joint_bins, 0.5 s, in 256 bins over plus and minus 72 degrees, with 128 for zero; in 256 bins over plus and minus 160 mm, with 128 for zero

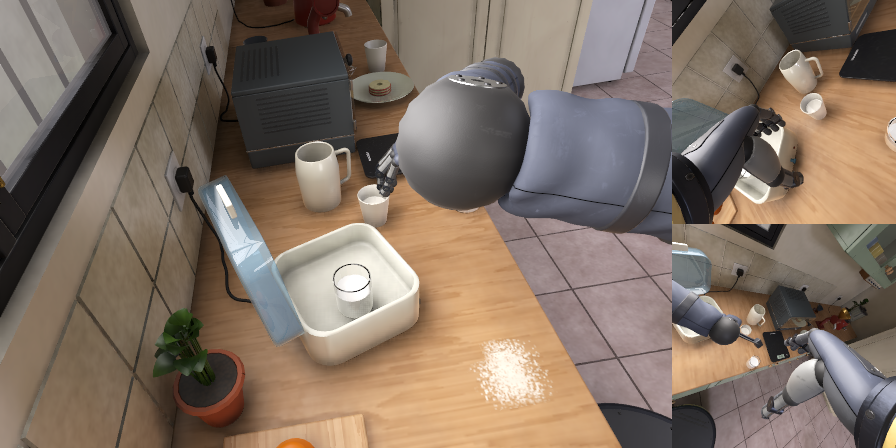R joints 137 25 -81 111 -76 99 -92, 372 -25 1390, 0 0 -100, 100 0 0, 96, tips 15 -12 123, 21 106 124, 4 106 125, -13 107 122, -28 104 102. L joints 103 32 -114 111 57 -74 100, 550 112 1063, 0 1 -100, -98 -22 0, 80, tips 15 1 124, 21 -94 125, 4 -94 125, -12 -94 122, -27 -92 108. Torso joints 799. Camera 230 655 1548, 52 -54 -66, -78 -61 -11

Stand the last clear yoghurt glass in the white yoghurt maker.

128 128 128 128 128 128 128 255 128 128 128 128 128 128 128 128 128 128 128 128 128 128 128 122 101 133 113 128 136 118 212 128 128 128 128 128 128 128 128 128 128 128 128 128 128 128 129
